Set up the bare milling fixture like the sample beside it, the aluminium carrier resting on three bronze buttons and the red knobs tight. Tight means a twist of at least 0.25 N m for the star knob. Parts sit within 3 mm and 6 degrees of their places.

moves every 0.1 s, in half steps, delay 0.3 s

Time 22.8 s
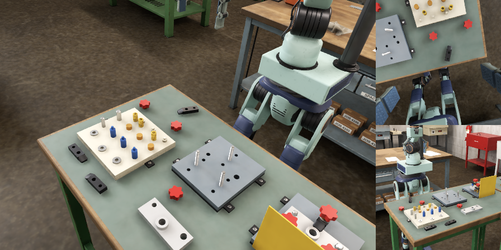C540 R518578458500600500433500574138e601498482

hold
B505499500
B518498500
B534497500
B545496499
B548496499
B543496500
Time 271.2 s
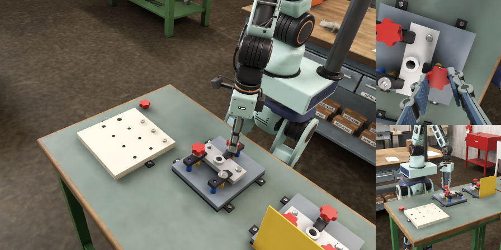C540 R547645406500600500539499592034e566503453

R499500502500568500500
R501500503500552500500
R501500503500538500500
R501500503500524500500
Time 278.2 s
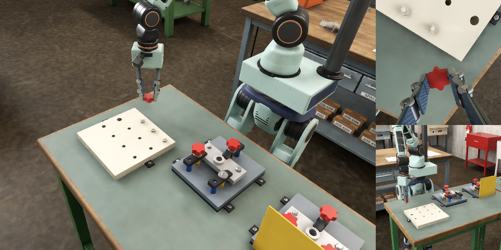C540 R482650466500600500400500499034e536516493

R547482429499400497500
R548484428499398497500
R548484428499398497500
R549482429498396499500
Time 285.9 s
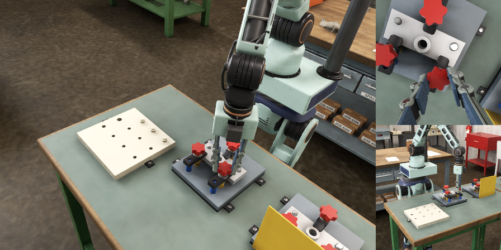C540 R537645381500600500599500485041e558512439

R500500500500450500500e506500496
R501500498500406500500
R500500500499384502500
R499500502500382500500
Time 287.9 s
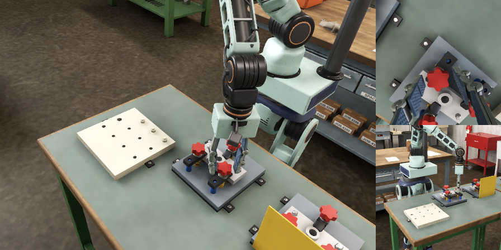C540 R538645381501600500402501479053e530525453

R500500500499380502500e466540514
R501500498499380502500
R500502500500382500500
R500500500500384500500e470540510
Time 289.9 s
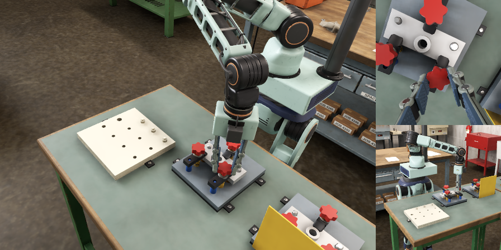C540 R538644381500600500599500485035e511550461

R500500500500594500500e513472496
R500502500500614500500
R502502501500618500500e521464495
R502502501500620500500
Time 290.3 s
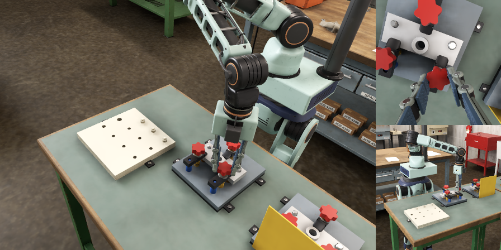C540 R538644381500600500595500469034e512548460

R502502501500618500500
R502502501500620500500e527462491
R500502500500616500500
R500502500500620500500
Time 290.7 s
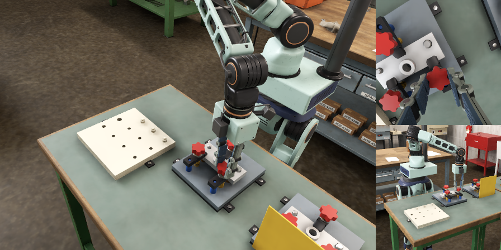C540 R538645381500600500537500407034e516541459

R500502500500618500500e533464488
R500502500500618500500
R500502500500620500500e535466484
R501502498500618500500
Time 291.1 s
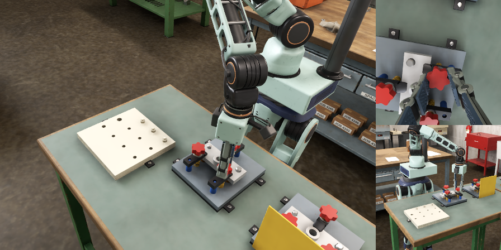C540 R538645381500600500450500413034e523532456

R501502498500620500500
R500502500500618500500e539472484
R500502500500616500500
R500502500500618500500e538478483
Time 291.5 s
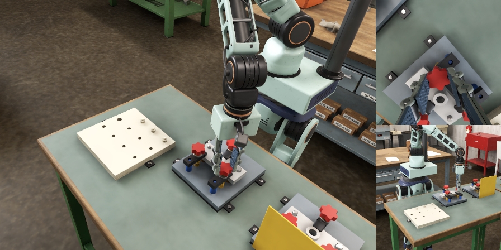C540 R538645381500600500401501485034e531524453

R500502500500618500500
R500502500500618500500
R500502500500620500500e536482482
R500502500500618500500
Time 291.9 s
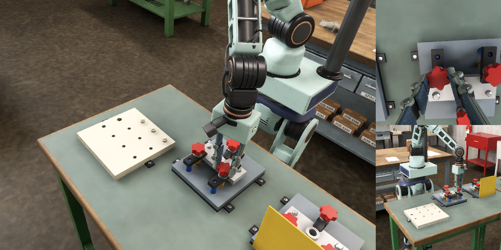C540 R538645381501600500427500568034e540519449

R500502500500618500500
R500502500500620500500e532488485
R500502500500618500500
R500502500500620500500
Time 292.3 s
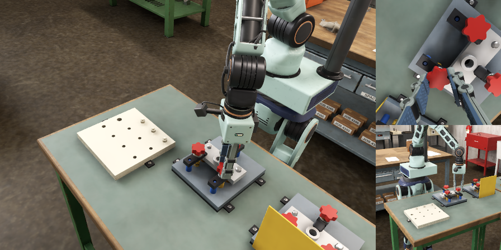C540 R538645381500600500507500600034e548515445

R499502502500618500500
R499502502500616500500
R499502502500608500500e539494480
R500502500500568500500
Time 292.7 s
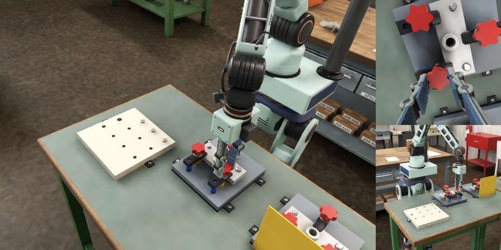C540 R538645381500600500589499546034e557512440

hold
hold
hold
R500502500500500500519
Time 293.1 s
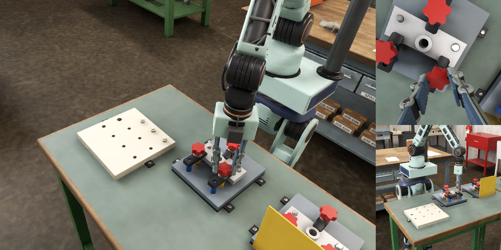C540 R538645381500600500599500486034e563511437

hold
R500500500
hold
R500498500500472500500
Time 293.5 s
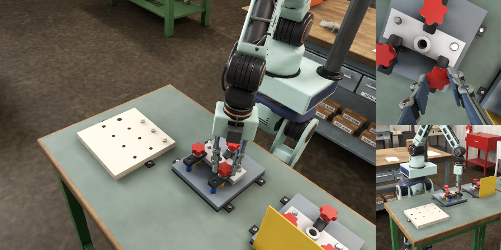C540 R538645381500600501599500484037e563512437

R500500500500426500500
R500500500500392500500
R500500500500382500500
R500500500500382500500
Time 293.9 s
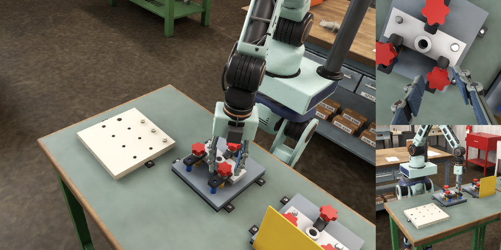C540 R538645381500600501600500500053e561512438

R500500500500384500500
R500500500500382500500e463508520
R500500500500380500500
R499500502500382500500
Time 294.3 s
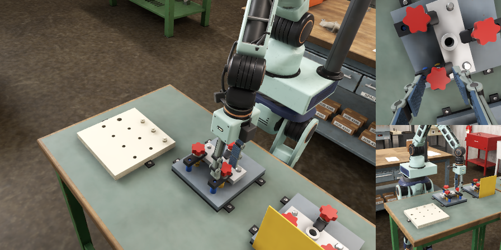C540 R538645381500600501572500570053e557512440

R500502500500384500500
R500502500500380500500e459516520
R500500500500384500500
R500500500500382500500
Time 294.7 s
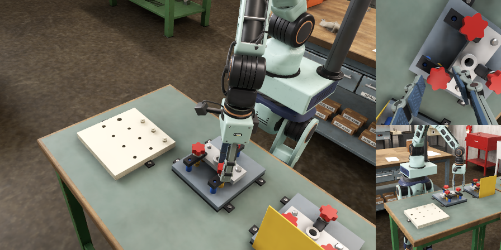C540 R538645381500600500491500600053e550514444

R501500498500384500500e459522520
R500500500500382500500
R499500502500380500500
R500502500502382501500
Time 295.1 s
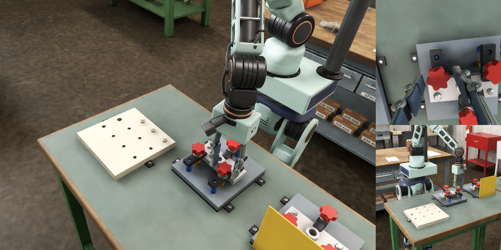C540 R538645381500600500416500554053e542517448

R500502500502384501500e458534517
R500500500500382500500
R500500500500382500500
R500500500500382500500e462536514
